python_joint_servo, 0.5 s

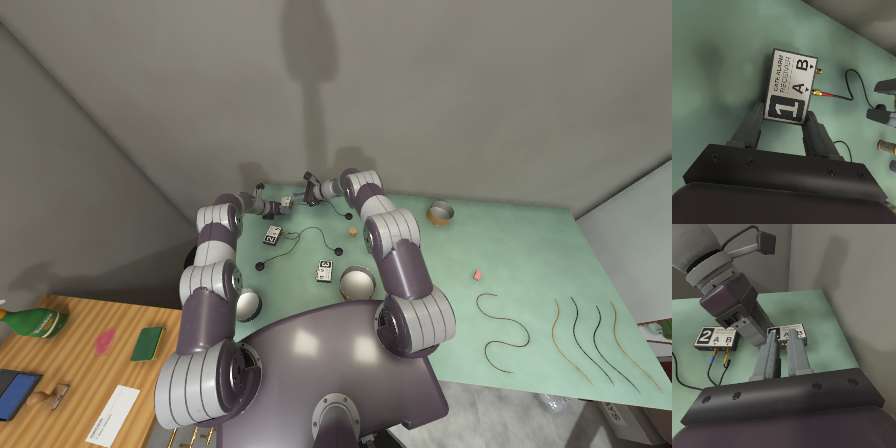R joints -1 71 20 51 92 48 34, 664 -16 116, 43 75 -50, 90 -39 18, 15. L joints -3 91 -9 54 56 36 117, 663 54 34, 30 -50 -81, -42 -84 35, 54. Torso joints 876. Base. Camera 14 -18 842, 54 -15 -83, -26 -97 0
right.servo_j([-0.009, 1.231, 0.344, 0.887, 1.606, 0.846, 0.597])
right.gripper.move(0.015)
left.servo_j([-0.046, 1.580, -0.155, 0.950, 0.972, 0.623, 2.043])
left.gripper.move(0.054)
torso.move(0.876)
base.move(0.000, 0.000, 0.000)

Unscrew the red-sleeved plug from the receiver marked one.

right.servo_j([-0.028, 1.367, 0.281, 0.773, 1.599, 0.850, 0.645])
left.servo_j([0.006, 1.633, -0.156, 0.879, 1.106, 0.762, 1.936])
left.gripper.move(0.044)
